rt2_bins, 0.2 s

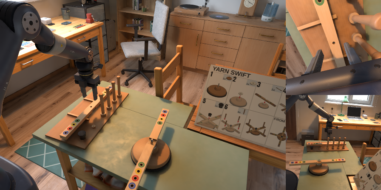R 608 70 101, 0 -1 -100, 9 -100 1, 52. Base. Camera -12 -517 682, 74 35 -57, 45 -89 2

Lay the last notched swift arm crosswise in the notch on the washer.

0 128 127 128 128 128 128 134 128 128 128
